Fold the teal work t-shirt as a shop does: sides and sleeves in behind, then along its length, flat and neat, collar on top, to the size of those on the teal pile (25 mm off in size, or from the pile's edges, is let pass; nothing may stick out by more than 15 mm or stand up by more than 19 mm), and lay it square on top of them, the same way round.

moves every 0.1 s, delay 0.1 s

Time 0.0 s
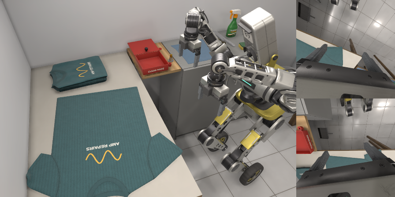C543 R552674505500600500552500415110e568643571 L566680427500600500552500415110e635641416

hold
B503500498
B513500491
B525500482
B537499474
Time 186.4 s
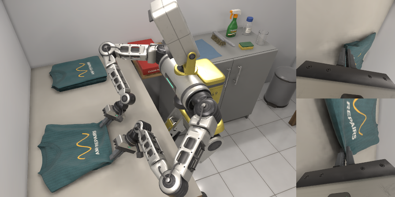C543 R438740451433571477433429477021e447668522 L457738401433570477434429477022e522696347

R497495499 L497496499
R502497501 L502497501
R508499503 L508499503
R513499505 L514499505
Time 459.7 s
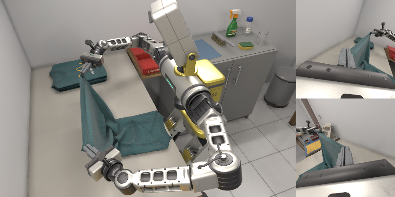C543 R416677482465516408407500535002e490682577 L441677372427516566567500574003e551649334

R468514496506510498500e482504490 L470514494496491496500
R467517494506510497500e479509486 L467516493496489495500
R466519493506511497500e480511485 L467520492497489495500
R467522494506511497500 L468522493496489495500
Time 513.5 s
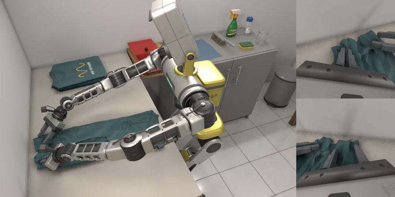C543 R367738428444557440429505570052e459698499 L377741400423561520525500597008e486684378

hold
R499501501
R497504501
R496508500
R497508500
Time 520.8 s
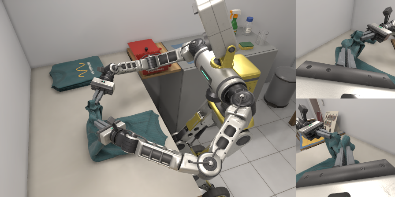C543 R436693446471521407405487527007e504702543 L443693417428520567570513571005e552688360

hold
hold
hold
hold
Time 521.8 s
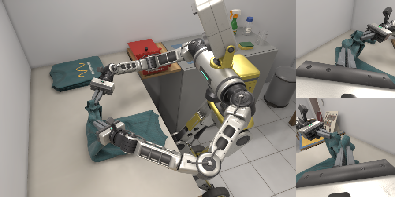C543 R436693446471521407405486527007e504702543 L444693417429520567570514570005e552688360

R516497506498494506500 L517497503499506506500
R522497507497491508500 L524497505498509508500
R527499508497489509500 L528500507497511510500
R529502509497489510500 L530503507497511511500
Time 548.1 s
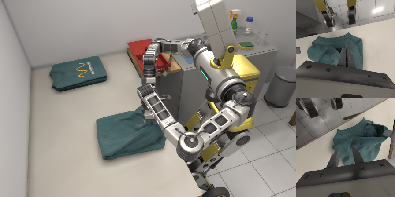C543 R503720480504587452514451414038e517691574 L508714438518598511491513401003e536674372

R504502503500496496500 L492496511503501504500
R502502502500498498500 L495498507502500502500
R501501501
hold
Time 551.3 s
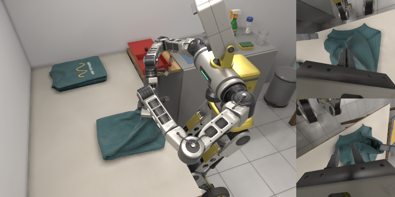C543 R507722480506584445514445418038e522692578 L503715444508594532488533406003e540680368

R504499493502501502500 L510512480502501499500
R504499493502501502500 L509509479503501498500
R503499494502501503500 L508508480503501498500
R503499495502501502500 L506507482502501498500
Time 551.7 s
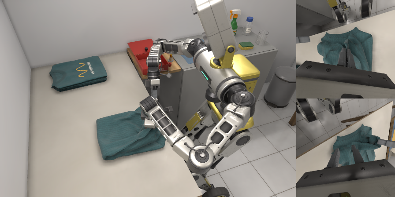C543 R509722477502585448515448416038e519693574 L507720435510593536488537408003e548683361

R503499496501501502500 L505506485502501498500
R502500497501500501500 L503504490
R501500498 L502502494500501499500
hold
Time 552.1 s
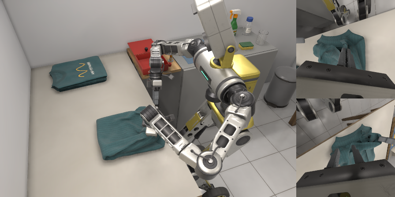C543 R510722475500586450515450415038e517694572 L509723429513592538487539409003e552684358

L500500499500500500500
hold
hold
R501501497501500501500
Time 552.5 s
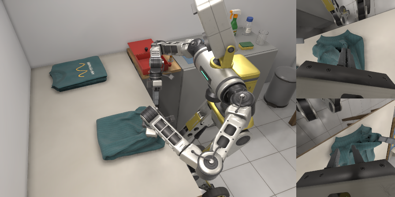C543 R510722475500586450515450415038e517694572 L509723429513592538487539409003e552684358

R502502494502499502500
R503503489504497503500
R503505484505496505500
R504506480506496508500
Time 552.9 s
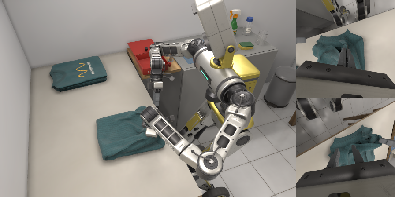C543 R511723472498588453520455413038e512697564 L509723429513592538487539409003e552684358

R505507479507496510500
R505507479507496513500
R504507480506497515500
R504506483505497516500
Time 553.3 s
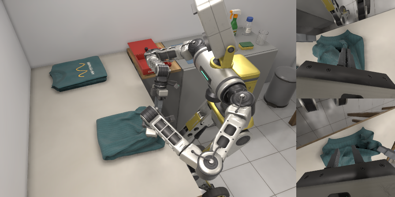C543 R513726462485591462532468410038e504699547 L509723429513592538487539409003e552684358

R503505486504497516500
R502504487502497517500
R502504489500497517500e494496479
R501504491499497516500e493490483
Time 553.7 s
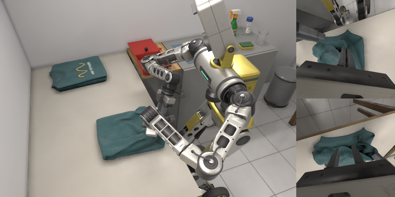C543 R514728456464587466542482411038e501699535 L509723429513592538487539409003e552684358

R501504492498497516500e492488485
R501503493497497515500e493487485
R500502495497497514500e494487486
R500502496497498511500e494486487
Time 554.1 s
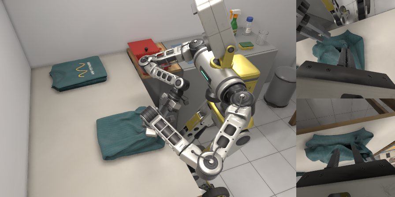C543 R514730453446575461549491413038e498694529 L509723429513592538487539409003e552684358

R500501497497499508500e494485488
R500501498498499505500e494483490
R500501500499499503500e495482491
Re497489495
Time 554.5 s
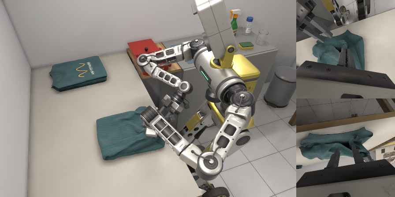C543 R514730452438566457552493415038e495687524 L509723429513592538487539409003e552684358

hold
R500500500500500500500
hold
hold
R498502497500500501500e498493495 L501500497501500500500
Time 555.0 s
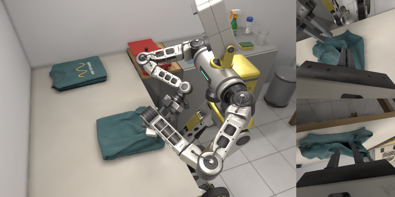C543 R514730452438566457552493415038e495686523 L509723429513592538487539409003e552684358

R496505494500499502497e497486490 L502499494
R494507491500499503500e497479483 L504499492502500501500
R493508490500498504500e498476479 L505499490502500501500
R494507491500498504500e499479481 L505499491
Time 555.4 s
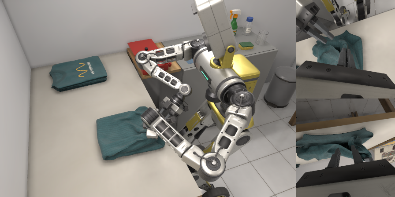C543 R512733449436563456553495415035e494678517 L510722426512591540487541410003e556684355

R495505493e500486487 L503499494501500500500
R497502496499499501500e501491492 L501499497
hold
R500500500500500500500 L500500500
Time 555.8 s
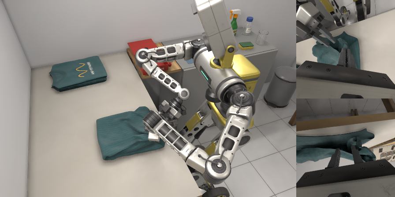C543 R510734446435561454555497417035e494673513 L511722423512590541487542410003e558684354

hold
hold
R499501499
R497501498500498500500e500494500
R494502496500497500500e499484498
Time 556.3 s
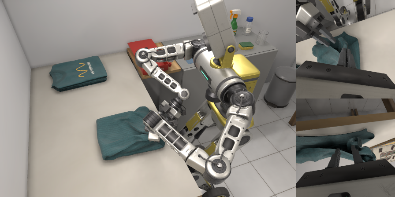C543 R510735446435561454555497417035e494672513 L511722423512590541487542410003e558684354

R491503495500496500500e500479496
R489505493500495500500e501473493
R487505491500495500500e504468487
R487504490500495500500e509463479
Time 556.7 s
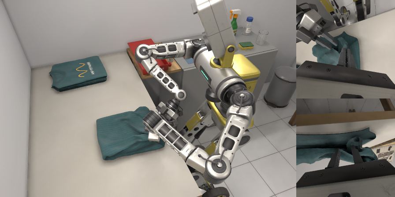C543 R506737443438561450561497421035e495661509 L511722424512590541487542410003e558684354

R488504490500495500500e517456467
R491504489500495500500e531450450
R490503491501497500497e542453445
R491501495e531472465
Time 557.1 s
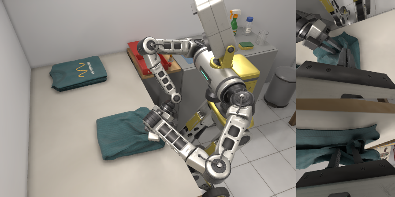C543 R501738439442560445567497426035e507641489 L511722424512590541487542410003e558684354

R494500498
R497501499
hold
hold
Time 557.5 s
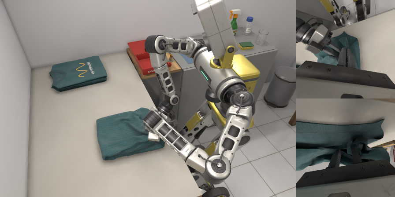C543 R498739438442561446567497425032e510639487 L511722424512590541487542410003e558684354

hold
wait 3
R500500500500500500490
R500500500500500500490
hold
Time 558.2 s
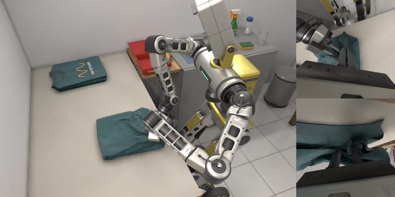C543 R498739438442561446567497425022e510639487 L511722423512590541487542410003e558684354

hold
R500500500500500500490
R500500500500500500490
R500500500500500500496
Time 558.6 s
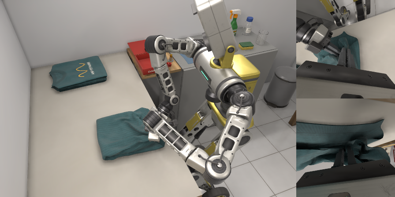C543 R498739438442561446567497425012e510639487 L511722423512590541487542410003e558684354

hold
hold
hold
R500500500500500500495
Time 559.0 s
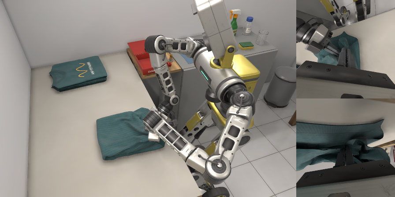C543 R498739438442561446567497425005e510639487 L511722423512590541487542410003e558684354

hold
hold
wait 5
R501499501e494502507
R502498502e489505513
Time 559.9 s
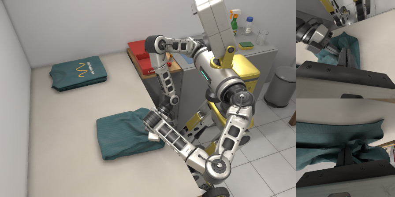C543 R499738438442561446567497425002e509639488 L511722423512590541487542410003e558684354

R504497504501501499500e491503513
R507496503502502498500e495499509
R509495503502503497500e498497506
R510494504502503496500e499495506
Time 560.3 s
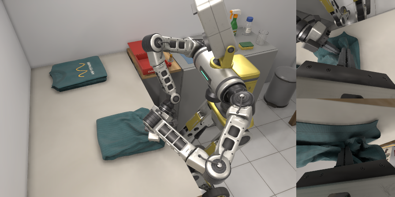C543 R501737439442564449564497423002e506640492 L511722423512590541487542410003e558684354

R511494504503503496500e499495506
R511495504503503496500e500497504
R511496504503504496500e499498504
R510496504503504496500e498499505
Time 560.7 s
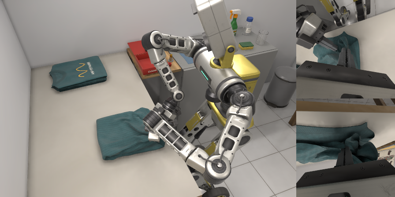C543 R506734441444569455560497420002e506638494 L511722423512590541487542410003e558684354

R511497504503503496500e498500504
R511498504503503496500e498500503
R509498503502503496500
R506498502502502497500
